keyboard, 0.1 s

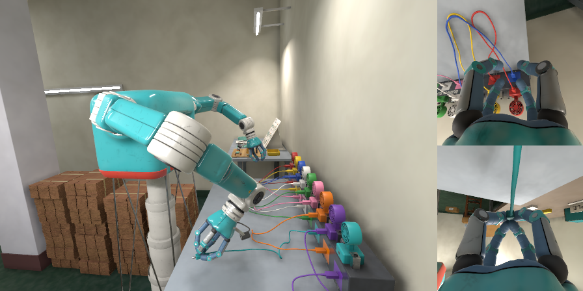R -68 399 536, -67 71 -24, -23 -49 -84, 3, tips 0 -13 120, 13 0 121, 0 3 116, -5 0 116. L 220 332 1234, 32 94 -14, -32 24 91, 35, tips 0 24 123, 24 0 123, 0 -24 123, -24 0 123. Base. Camera 465, -1 19 98, 100 5 0

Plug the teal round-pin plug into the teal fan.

R> d11 r4 s3 q6 x3
